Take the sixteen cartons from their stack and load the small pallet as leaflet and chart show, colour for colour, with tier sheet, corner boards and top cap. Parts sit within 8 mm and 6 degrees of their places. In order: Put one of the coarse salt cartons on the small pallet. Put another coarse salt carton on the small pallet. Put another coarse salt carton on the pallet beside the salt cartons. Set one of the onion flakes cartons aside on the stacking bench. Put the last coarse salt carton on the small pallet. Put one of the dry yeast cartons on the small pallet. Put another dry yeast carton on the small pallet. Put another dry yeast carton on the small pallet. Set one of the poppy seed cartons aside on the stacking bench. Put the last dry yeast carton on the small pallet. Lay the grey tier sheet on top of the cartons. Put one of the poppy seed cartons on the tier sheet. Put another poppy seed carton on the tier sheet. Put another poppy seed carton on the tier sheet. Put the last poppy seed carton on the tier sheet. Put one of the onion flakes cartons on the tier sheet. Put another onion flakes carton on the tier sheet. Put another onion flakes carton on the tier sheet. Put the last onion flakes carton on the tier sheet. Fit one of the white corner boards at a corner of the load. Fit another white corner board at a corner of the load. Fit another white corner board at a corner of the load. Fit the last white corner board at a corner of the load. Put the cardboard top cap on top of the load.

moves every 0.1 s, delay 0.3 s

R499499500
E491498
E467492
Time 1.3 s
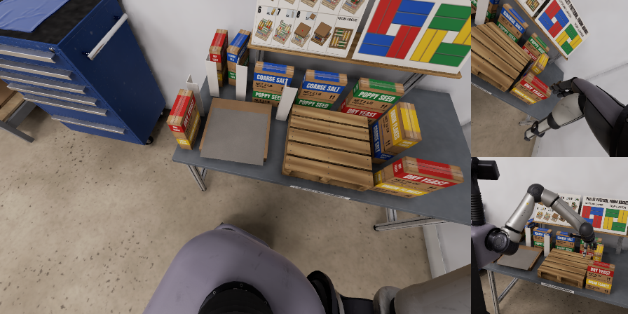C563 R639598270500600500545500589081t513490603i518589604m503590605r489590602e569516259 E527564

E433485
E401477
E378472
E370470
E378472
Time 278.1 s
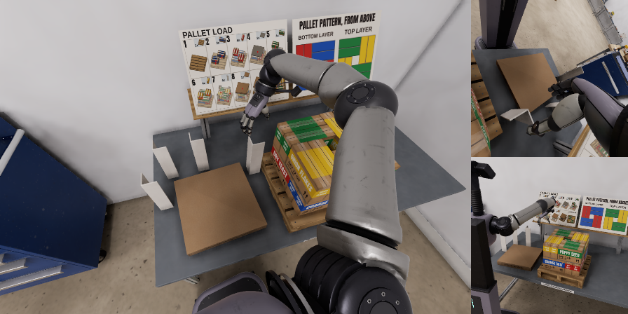C552 R520612374517598511423520439074t512496604i517583605m503582605r490583602e554550321 E477553

hold
hold
hold
hold
hold
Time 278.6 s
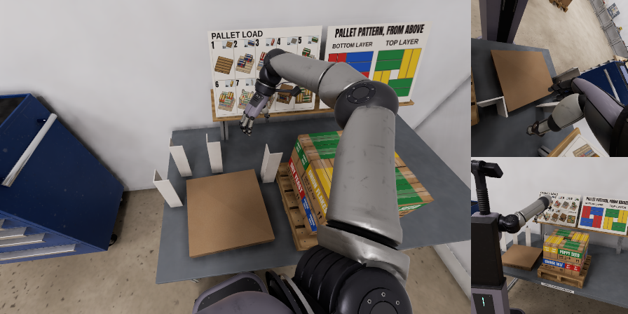C552 R520612373517598510423520439074t512496604i517583605m503582605r490583602e555550318 E477553

hold
hold
hold
R504505498499504502500t500510500i500492500m500492500r500492500
R510513497498509504500t500513500i500488500m500488500r500488500
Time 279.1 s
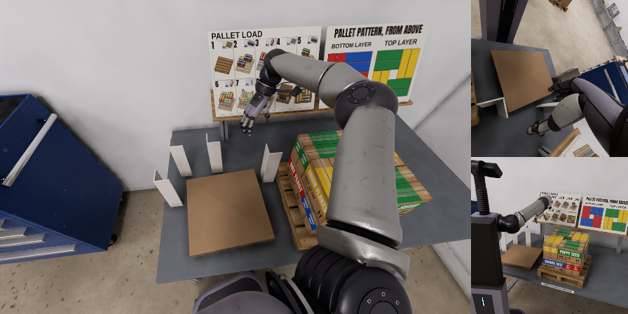C552 R520612374517598511423520439074t512496604i517583605m503582605r490583602e555551319 E477553

R518524496497515508500t500513500i500489500m500488500r500489500
R523532494497520510500t500512500i500489500m500488500r500489500
R526536494496522511500t500512500i500489500m500488500r500488500
R525536493496522511500t500510500i500489500m500490500r500489500
R520531495497518509500t501508499i500495499m500498499r500494500
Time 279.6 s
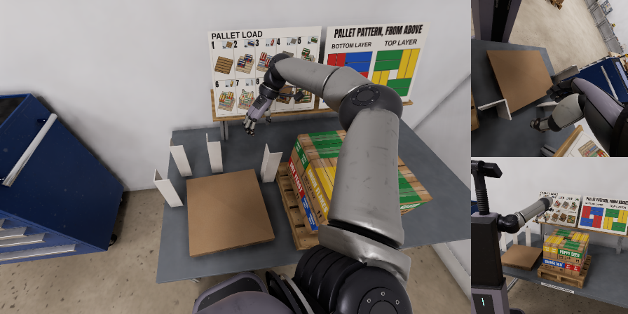C552 R523617373513599507416515448049t513509604i517571606m503570605r490571602e562554317 E477553

R514525496498513507500t501500500i500497500m500497500r500497500
R508516497t500504499i500495499m500497499
Rt501517495i500488497m500493498
Rt500504500i500497500m500499500
R500500499t501512497i500494499m500496500
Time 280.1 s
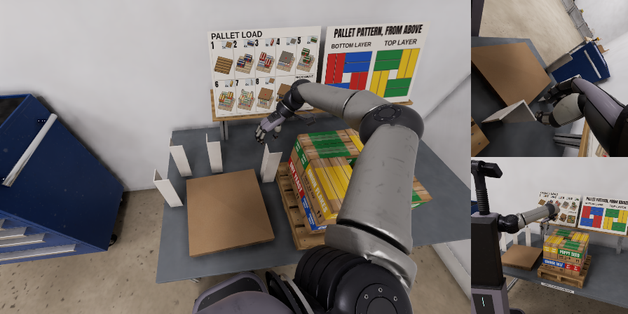C552 R531630371501600500405501470027t513520604i517559605m503560605r490559602e571560314 E477553

Rt499491503i500506502m500503502
Rm500502501
R499505500t499490502
R498516500
R498524500
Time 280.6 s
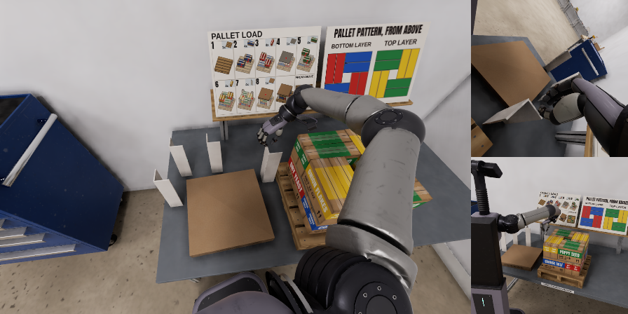C552 R532631371500600500404500472015t513528603i517554605m503556605r490559602e571561314 E477553

R499528499
R499523499
R499514499
R499506499
hold
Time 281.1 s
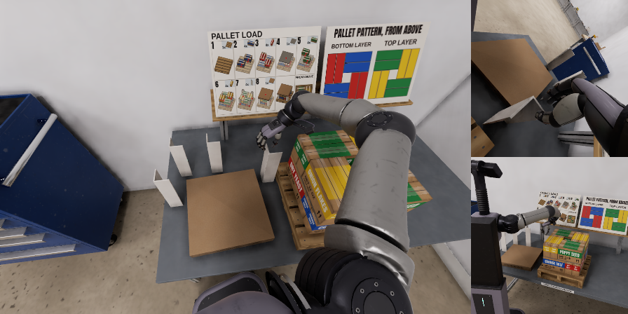C552 R532639371500600500404500471024t512521604i517557606m503558606r490559602e569565316 E477553

hold
hold
Rt500505500i500494500m500494500r500494500
hold
Rt500505500i500493500m500494500r500494500
Rt500504500i500493499m500494499r500494500
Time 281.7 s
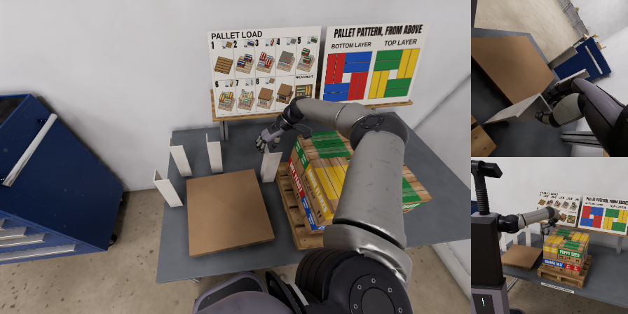C552 R532641371500600500404500471024t512521604i517557606m503558606r490559602e569566316 E477553

Rt500504500i500494499m500494499r500494500
Rt500504500i500494500m500495500r500494500
Rt500504500m500496500r500494500
Rt500504500i500495500m500495500r500494500
Rt500502500i500498499m500498500
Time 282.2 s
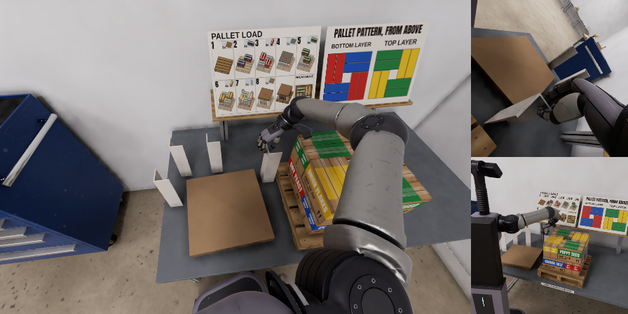C552 R532641371500600500404500472007t513528604i517547605m503548605r490549603e569566316 E477553

Rt500504498i500496498r500495499
Rt501508497i500494497m500500499
Rt501513495i500495497m500499498
R499493500i500497498
R498481501t501514495i499495498m500498499
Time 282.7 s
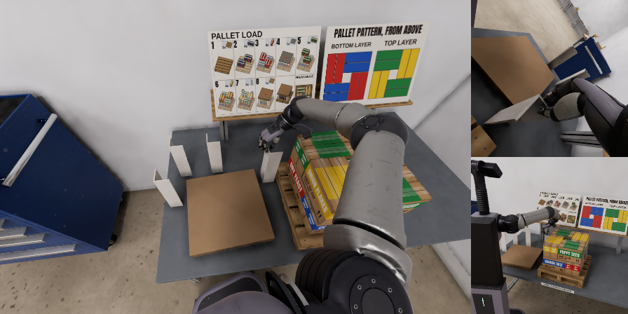C552 R532641371500600500404500472001t512529605i517542605m503544605r490541602e569566316 E477553

R493468504t501513496m500498500
R487459508
R483457511
R484459511500501500500
R490467509499504500500
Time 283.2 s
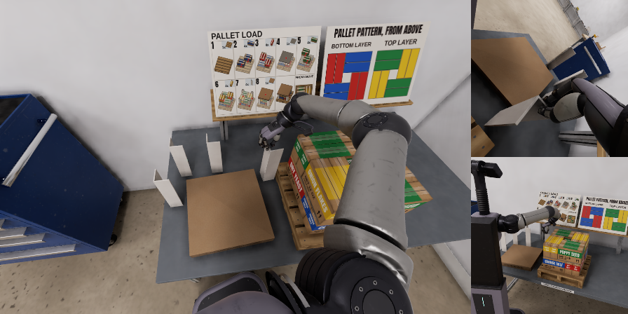C552 R531636372500600500404500472000t512530604i517542605m503542604r489541602e568562316 E477553

R499476506499510499500
R507483505499518499500
R514485505499526498500
R519485506499532498500
R521484507499536498500
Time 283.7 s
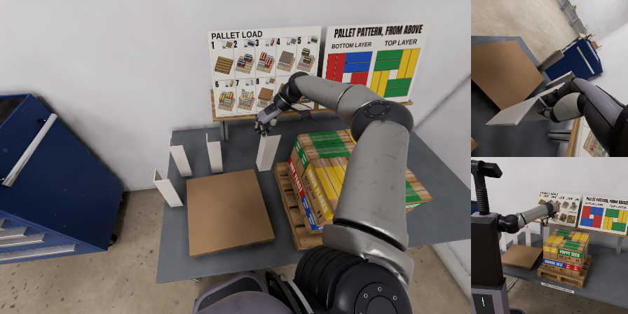C552 R527622376501600499403500477000t512530604i517542605m503542604r489541602e567557316 E477553

R522484507499537498500e526490478
R522484507499538498500
R522484507499538498500
R522484508499539498500
R523484508499539498500
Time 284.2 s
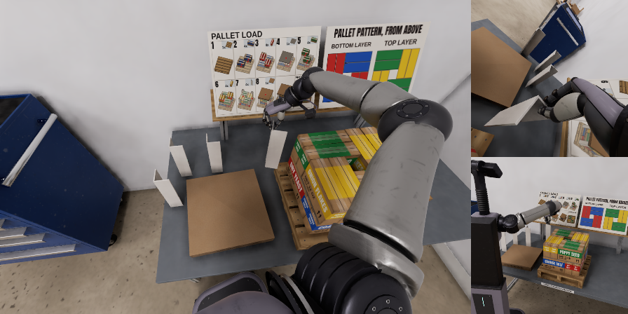C552 R535617379503600497403503523000t512530604i517542605m503542604r489541602e576553308 E477553

R523483508499539498500
R523483508499538498500
R523483507499538498500
R523489506499537498500
R525499503499535497500t502513496i500496499m500498499
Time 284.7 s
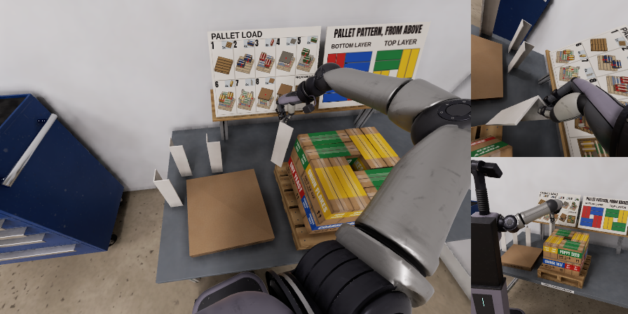C552 R544611383503600494428507569000t512530604i517542605m503542604r489541602e580545302 E477553

R523510500499528498500
R519520496500518498500
R513520496500510499500
R507515496
hold
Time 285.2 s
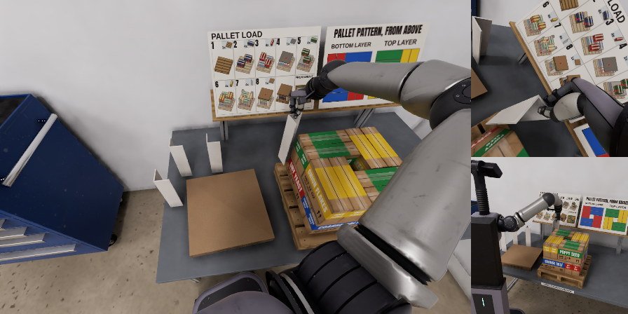C552 R554610384502600491467510594000t513530604i517543606m503542604r489540602e575535300 E477553

hold
hold
hold
R505504494499501500500
R510510490497502500500
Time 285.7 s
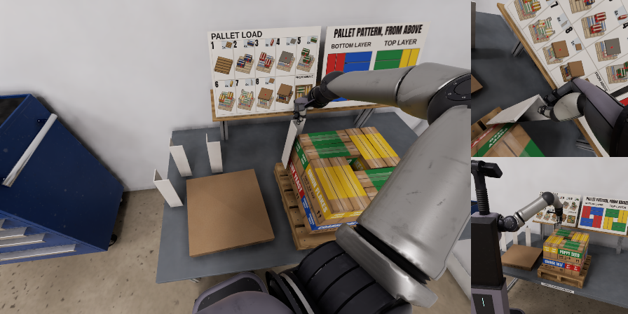C552 R556615384502600490473510596000t513530604i517543606m503542604r489540602e575536300 E477553

R513515489
R511518490
R507518493
R504516495
R502511497t500513496i500494498m501497499
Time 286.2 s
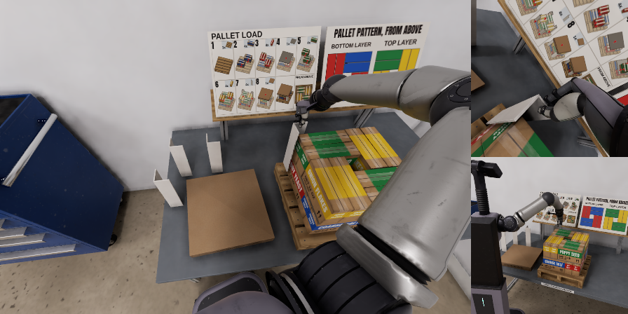C552 R559618381502599488474512596000t513530604i517543606m503542604r489540602e577537299 E477553

hold
hold
hold
Rt500509497i499495498m500498498
Rt500503499i500498499m500499499
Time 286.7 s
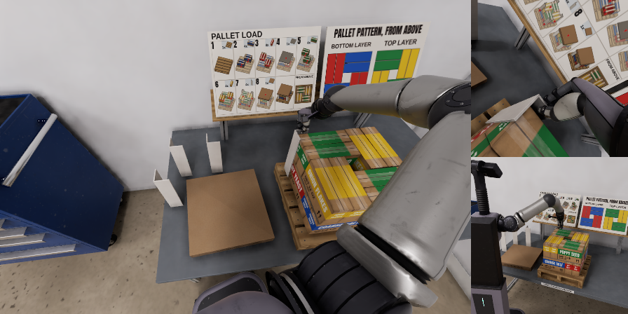C552 R561623380502599488475512596000t513531605i518543606m504542604r489540602e577539300 E477553

Rt500499500i500501500m500501500r500501500
Rt500498500i500503501m500503501r500503500
Rt500498500i500507502m500504501r500505500
Rt500497499i500508501m500505500r500505500
Rt500496499i500510499m500507500r500507500
Rt500499500i500508500m500506501r500508500
Ri500506499r500507500
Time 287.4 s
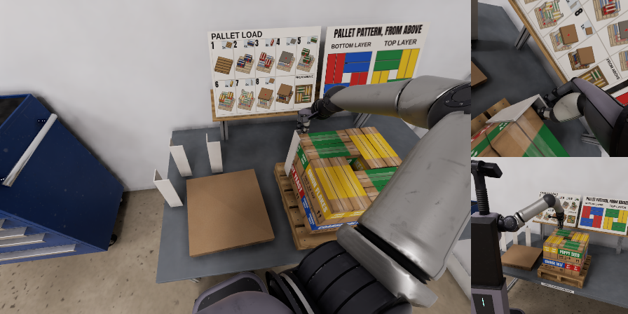C552 R561623380502599488475512596007t513527605i518548607m504546604r489544602e577539300 E477553

Ri500500499m500502501
R499497500
R498488500
R496477499e503493492
R487471496500496500500e502490490
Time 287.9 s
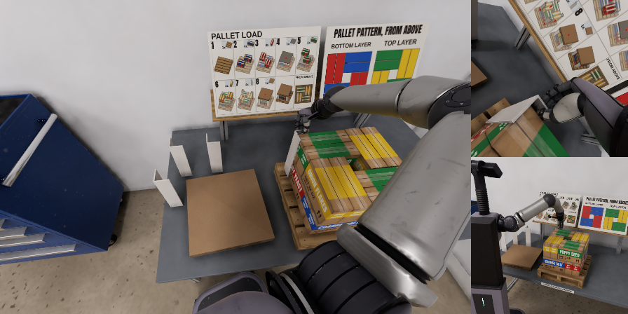C552 R561623380502599488475512596014t513525605i518553606m504552606r489553602e577539300 E477553

R476471492500492500500
R460482487501487501500
R446493484501482501500
R432504480501477502500
R421509477501473502500
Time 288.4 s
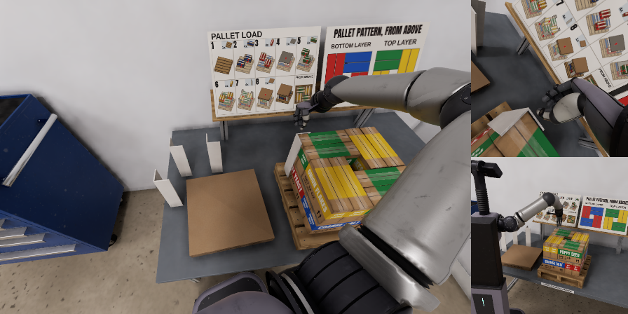C552 R555614378503599488468512594014t513526605i518552606m504552606r489553602e577535297 E477553

R414511474501470502500
R411511473501469503500
R409511472502469503500e479511524
R409511472502469503500
R410511472502469503500
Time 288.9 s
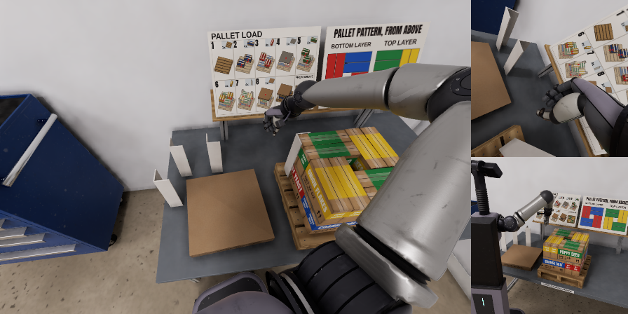C552 R525617369504599491436510577014t513526605i518552606m504552606r489553602e571534302 E477553

R409512473501468503500
R409512473501468503500
R409512473501468503500
R409512472501469504500
R409512472501469504500
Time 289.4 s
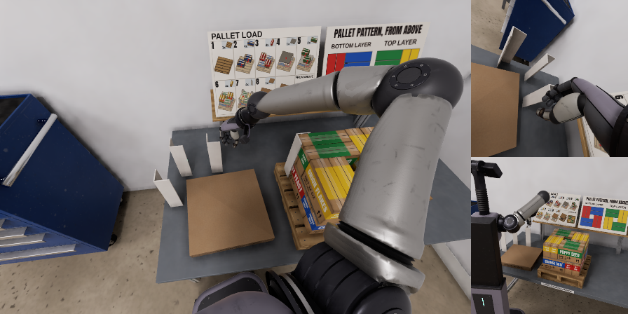C552 R489622359505600495410506542014t513526605i518552606m504552606r489553602e558539313 E477553

R409512472501469504500
R410511473502469503500
R414511474502471503500
R422510476501474503500
R440511480501480503500
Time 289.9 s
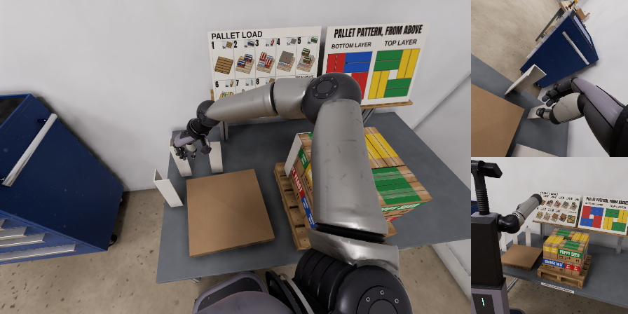C552 R453627349503600498400503500014t513526605i518552606m504552606r489553602e535551322 E477553

R458510485501486502500
R477507491501492501500
hold
hold
R499500499
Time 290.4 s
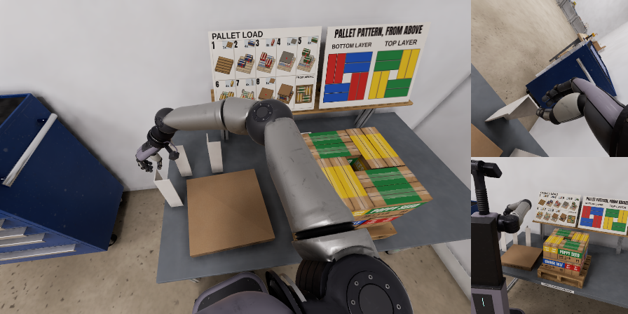C552 R430631342501600500404501473014t513526605i518552606m504552606r489553602e515563322 E477553

hold
hold
R500510497500499501500t499495500i500506500m500506500r500506500
R500520496
R500527496
R499526498500499500500
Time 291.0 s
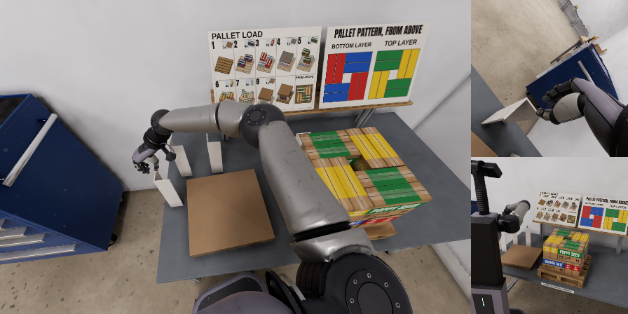C552 R429632341500600500404500472016t513525605i518553606m504553606r489554602e514564321 E477553

R500519498
hold
R500503499
hold
hold
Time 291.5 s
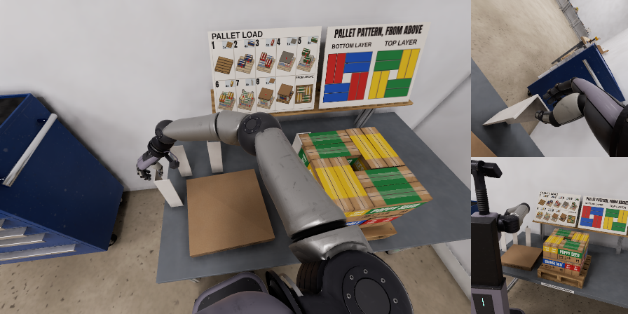C552 R429641341500600500404500471025t512521605i518558606m504558606r489559602e513569321 E477553

hold
Rt500507500i500494500m500494500r500495500
hold
Rt500507500i500494500m500494500r500495500
Rt500506500i500494500m500494500r500495500
Rt500506500i500494500m500494500r500495500
Rt500506500i500493500m500494500r500495500
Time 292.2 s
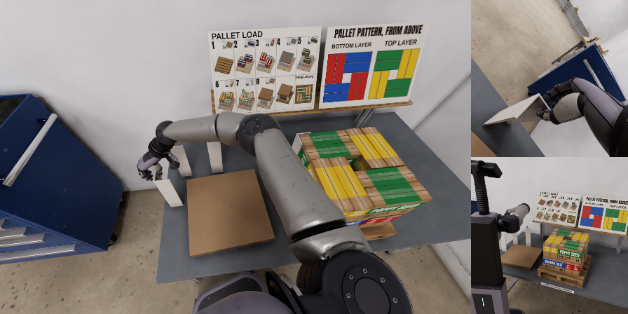C552 R429641341500600500404500471013t512527605i518553606m504552606r489554602e513570321 E477553

Rt500506499i500493499m500494499r500495500
Rt500503499i500497499m500499499r500492500
Rt501508497i499496498m500499499r500493500
Rt502512495i499495497m500498498
R500492499t502513495i499494497
